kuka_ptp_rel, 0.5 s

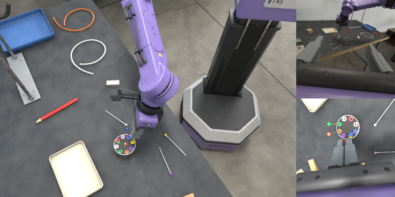R joints 120 65 45 92 59 80 86, 561 -472 107, 22 -27 -94, -97 -18 -18, 6. L joints 123 37 38 98 63 -62 69, 520 26 274, 0 -100 -7, -100 0 -1, 94. Torso joints 776. Camera 845 -414 785, -51 -4 -86, -10 100 1

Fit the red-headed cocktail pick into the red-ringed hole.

R: PTP_REL {A1 4.23, A2 0.48, A3 -0.10, A4 0.43, A5 0.04, A6 4.42, A7 -3.38}
R: GRIP(0.0)
